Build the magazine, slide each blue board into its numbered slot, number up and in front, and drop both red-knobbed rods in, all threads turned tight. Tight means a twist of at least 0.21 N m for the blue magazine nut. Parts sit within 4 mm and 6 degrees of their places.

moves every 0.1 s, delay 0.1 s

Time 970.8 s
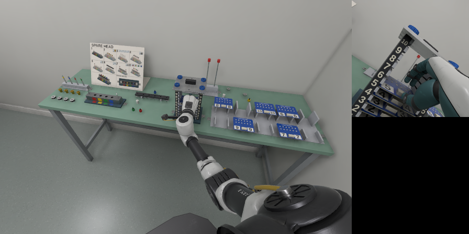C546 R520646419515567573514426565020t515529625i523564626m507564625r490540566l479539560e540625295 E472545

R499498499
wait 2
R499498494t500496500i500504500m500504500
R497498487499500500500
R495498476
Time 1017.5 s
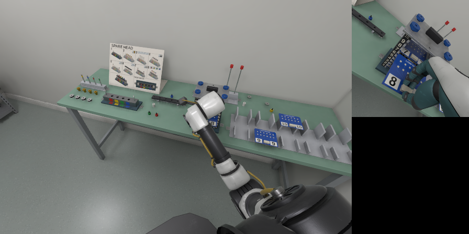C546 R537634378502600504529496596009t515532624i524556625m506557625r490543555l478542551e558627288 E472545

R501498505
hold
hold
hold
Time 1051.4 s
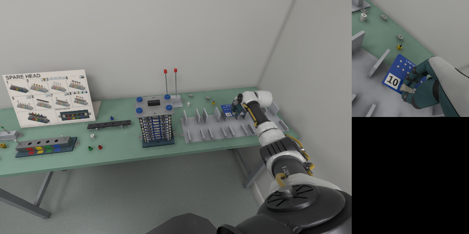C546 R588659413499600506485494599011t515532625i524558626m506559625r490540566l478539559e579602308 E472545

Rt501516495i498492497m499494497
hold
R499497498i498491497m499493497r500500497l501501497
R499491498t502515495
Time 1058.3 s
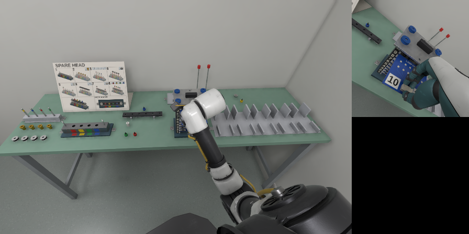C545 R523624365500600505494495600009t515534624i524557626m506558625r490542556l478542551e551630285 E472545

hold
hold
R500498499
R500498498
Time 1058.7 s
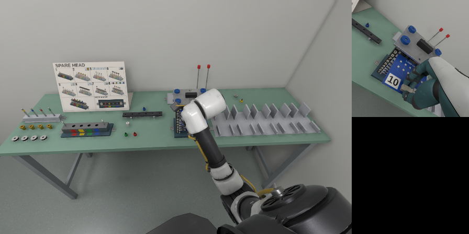C545 R523624365500600505494495600009t515534624i524557626m506558625r490542556l478542551e552629285 E472545

R500498498
hold
hold
R499498503501500501500
R498499507502501502500
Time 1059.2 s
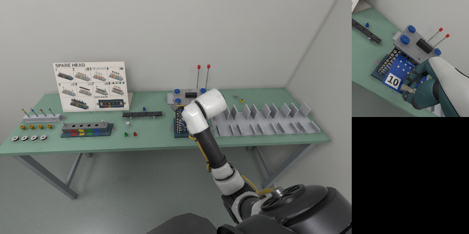C545 R523624365500600505494495600009t515534624i524557626m506558625r490542556l478542551e553629285 E472545

R498499510502501502500
R498499511502501501500
R499500513504500500500
R499503513507500500500
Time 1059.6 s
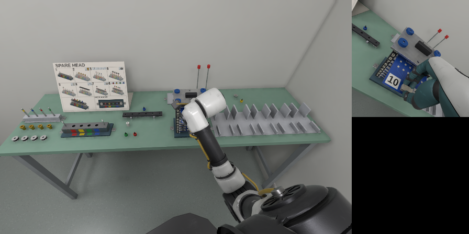C545 R523624370498600508496492600009t515534624i524557626m506558625r490542556l478542551e553629286 E472545

R499504512508500500500
R498503510507500500500
hold
R499499501
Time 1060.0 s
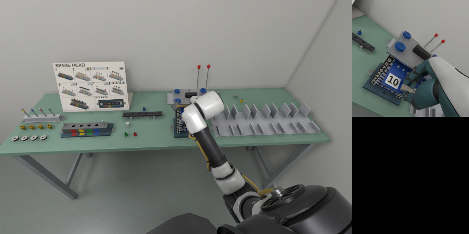C545 R523626375498599517495483598009t515534624i524557626m506558625r490542556l478542551e553629285 E472545

hold
hold
R499497502505500500500t501507498i499495498m500497498
R499495504510500500500t501500500i500499500m500499500
R498494505515500500500t500498500i500502500m500502500
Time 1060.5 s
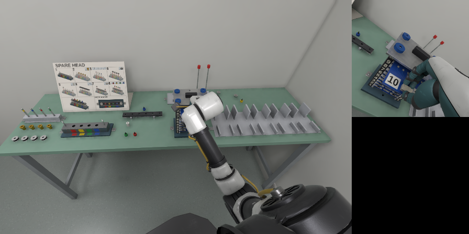C546 R523626376498598521495479598010t515533624i524558626m506558625r490542556l478542551e553630283 E472545

R498492504518500499500t500496500i500504500m500504500
R499493501520500500500t500490500i501515500m500512500r500499502l500499501
R500494499521500501500t500489500i500514499m500516500r500497503l501498505
R500496498522500501500t500493500i500509499m500510500r500498506l500499504
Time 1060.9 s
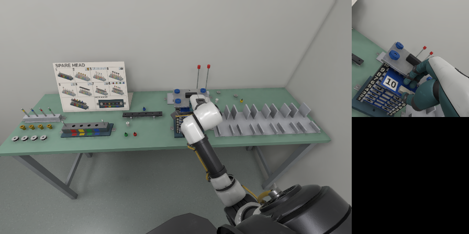C545 R523623379498590544495456590024t515526624i524566626m506565625r490542557l478541551e555633273 E472545

R500496500522500501500t500498500i500505500r500499504l501498504
R499497500519500501500m501500500r500500503l500499504
R499498498517500501500r500500502l501499504
R499500491515500501500i500499500m500499500r500500502
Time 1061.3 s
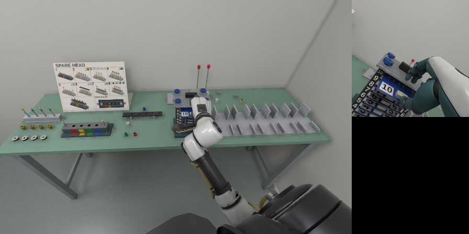C545 R523621379497574567496433574036t515522624i524572626m506572625r490540562l479539557e559634263 E472545

R500504486515500500500r500500502
R500506488513500500500r500500502l500500501
R498507495510499500500r500500502
R497503508506499501500r500500502
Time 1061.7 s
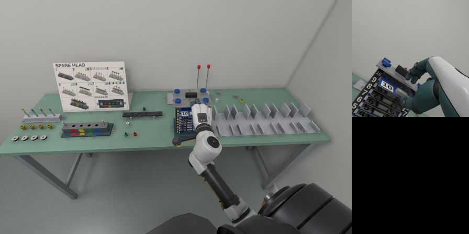C545 R523623376497560580497420560035t515522624i524571626m506572625r490540565l479539559e566633257 E472545

R497498519
R497494527
R498495527
R498496523
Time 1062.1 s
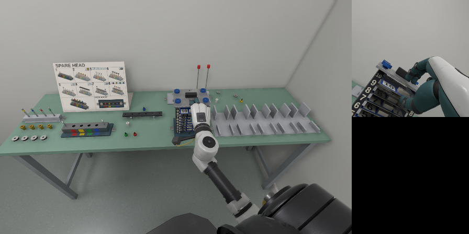C545 R522623383495557582497418557035t515522624i524571626m506572625r490540566l479539559e565632265 E472545

R499497516
R499498508
hold
hold
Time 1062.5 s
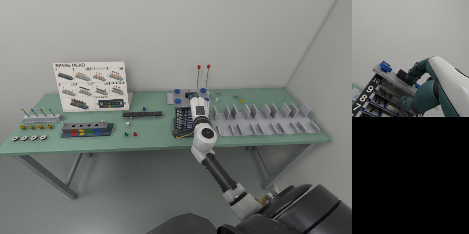C545 R522622389495557582497418557035t515522624i524571626m506572625r490540566l479539559e564632269 E472545

hold
R499499500
R498499501
R498498502
R499498502
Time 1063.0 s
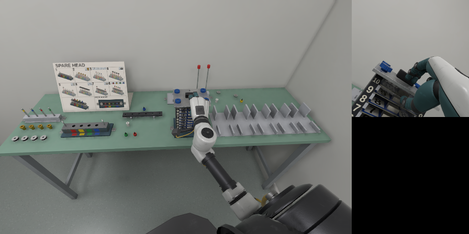C545 R522622390495557582497418557035t515522624i524571626m506572625r490540566l479539559e563632269 E472545

R499498502
R499498502
hold
R499499500
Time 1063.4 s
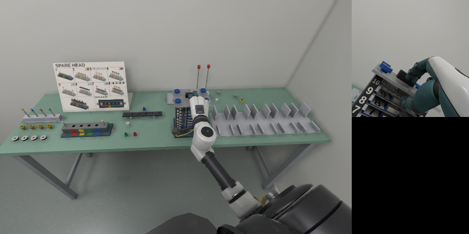C545 R522622391495557582497418557035t515522624i524571626m506572625r490540566l479539559e563632270 E472545

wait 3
R500498494
R500498488499500500500
R500498477
R500499468498500500500
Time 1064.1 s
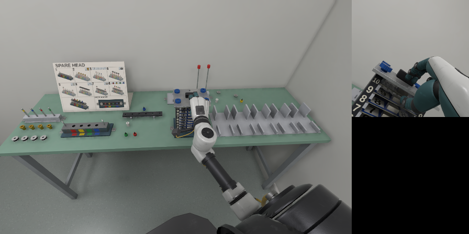C545 R522622388495558581497419558035t515522624i524571626m506572625r490540566l479539559e564632266 E472545

R501499464498500500500
R502497468498500500500
R507494478497502500500
R513490489495504501500
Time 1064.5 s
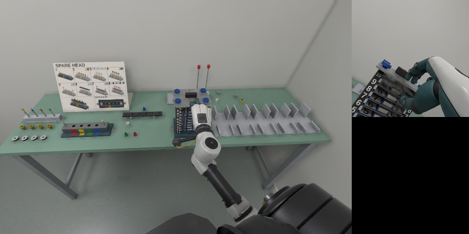C545 R523622375495560580497420560035t515522624i524571626m506572625r490540566l479539559e567632256 E472545

R522485503492506501500
R528482515488507502500
R532478526486508502500
R533477533484508502500
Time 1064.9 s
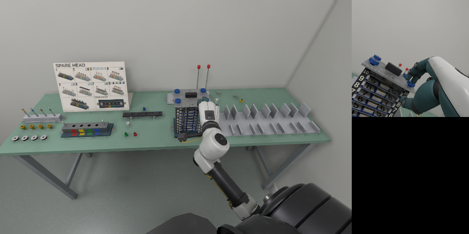C545 R533617377500570572504428570035t515522624i524571626m506572625r490540566l479539559e575628266 E472545

R533475538484507502500
R530476540484506503500
R525477537486505502500
R519480531488504502500
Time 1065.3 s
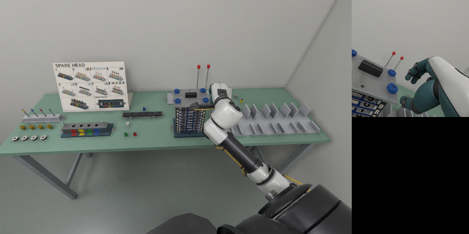C545 R546609391502584555513446583035t515522624i524571626m506572625r490540566l479539559e586614287 E472545

R512484522491503501500
R507488514495502501500
R503494506498501500500
hold
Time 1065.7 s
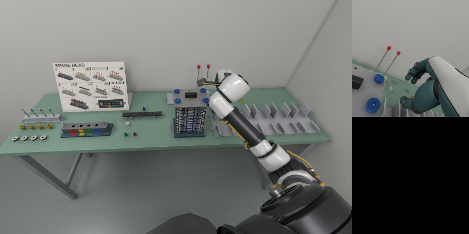C546 R551604399502589545517455588035t515522624i524571626m506572625r490540566l479539559e585610295 E472545

R500498499500500500500
R499498499
hold
B502500500
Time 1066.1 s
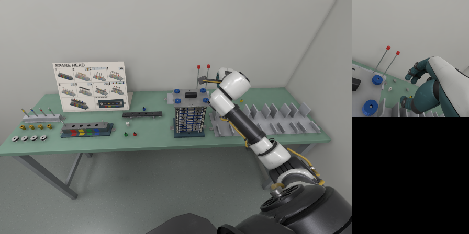C546 R551604399502589545517456588035t515522624i524571626m506572625r490540566l479539559e585609296 E472545

B507501499
B514503498
B521505496
B528506495
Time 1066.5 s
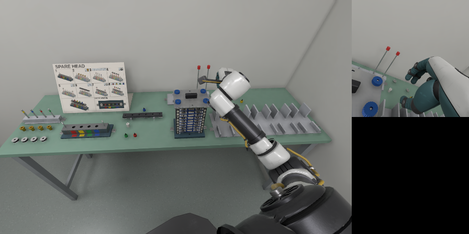C545 R550604399502589545517455588035t515522624i524571626m506572625r490540566l479539559e582610298 E472545

B534506494
B540507494
B544508493
B548509492
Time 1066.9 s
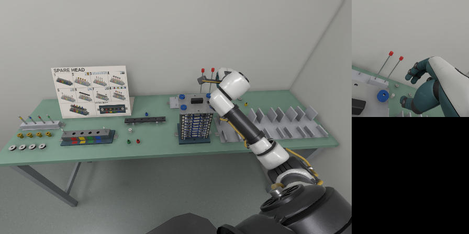C545 R551604399502589545517455588035t515522624i524571626m506572625r490540566l479539559e583609298 E472545

B549510492
B551510492
B551510492
B550509492
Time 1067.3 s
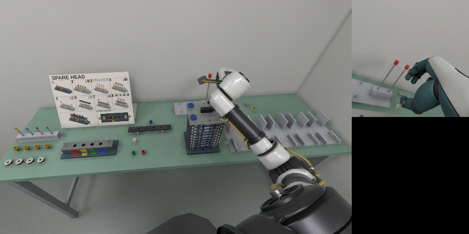C545 R551604399502589545517456588035t515522624i524571626m506572625r490540566l479539559e583609298 E472545

B548509492
B544508493
B540508493
B534507494
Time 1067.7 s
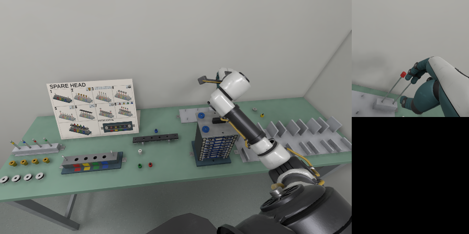C546 R551604399502590545517456588035t515522624i524571626m506572625r490540566l479539559e584609296 E472545

B528506495
B522504497
B515503498
B508501499
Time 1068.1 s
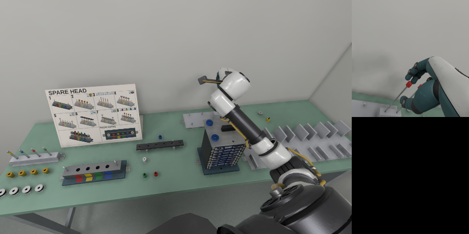C546 R551604399502589545517456588035t515522624i524571626m506572625r490540566l479539559e586609295 E472545

hold
hold
hold
hold
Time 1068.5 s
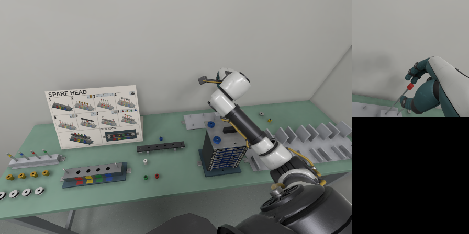C546 R551604399502589545517456588035t515522624i524571626m506572625r490540566l479539559e585609295 E472545

hold
hold
hold
hold
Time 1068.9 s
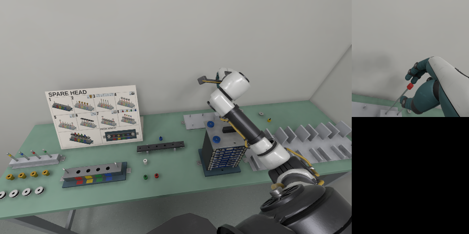C546 R551604399502589545517456588035t515522624i524571626m506572625r490540566l479539559e585609296 E472545

hold
R502498503499501500500
R506497508497501501500
R513497517493503501500
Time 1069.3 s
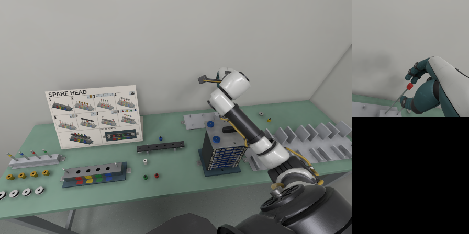C545 R552604401502590543518457589035t515522624i524571626m506572625r490540566l479539559e584609297 E472545

R521496525490504501500
R529497533487506502500
R535497537485507502500
R537500535484508502500
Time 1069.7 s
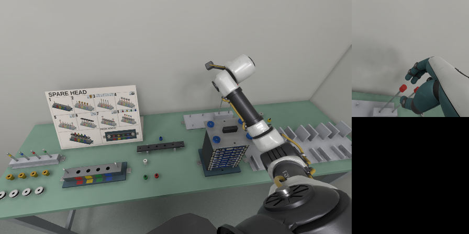C546 R563604412502596527525473593035t515522624i524571626m506572625r490540566l479539559e577603309 E472545

R537503532484508502500
R534508525486507502500
R531512519487506502500
R522513511491505501500
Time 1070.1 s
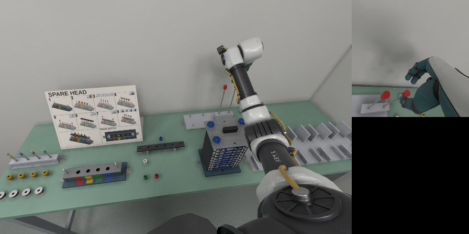C546 R577607422500600506535494594035t515522624i524571626m506572625r490540566l479539559e565592322 E472545

R513510505494503500500
R505505501497502500500
R502500499
hold
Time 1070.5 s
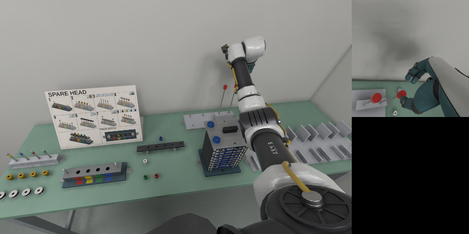C546 R580611424499600500538501593035t515522624i524571626m506572625r490540566l479539559e562587325 E472545

hold
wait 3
R499497497
hold
hold
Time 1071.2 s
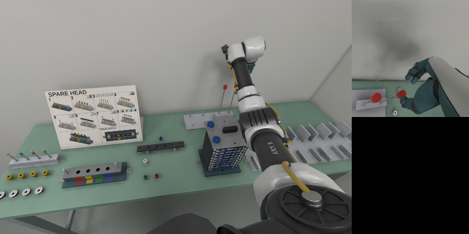C546 R580611424499600500538500593035t515522624i524571626m506572625r490540566l479539559e562588325 E472545

R500498498
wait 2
R500501496500500499500
R500505494
R500512493
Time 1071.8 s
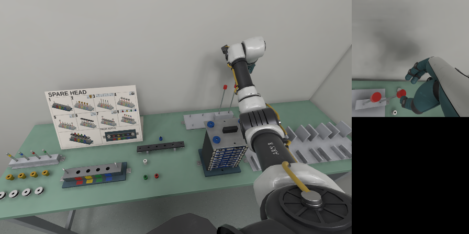C546 R581612423500600500538500593035t515522624i524571626m506572625r490540566l479539559e563589324 E472545

R500515494
R500515496
R500510498
R499504498
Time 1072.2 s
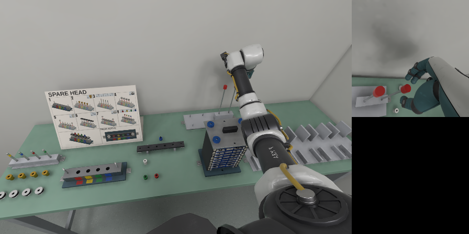C546 R581618422500600500538500593035t515522624i524571626m506572625r490540566l479539559e564592322 E472545

hold
R499498498
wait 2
Rt500505500i500494500m500496500
hold
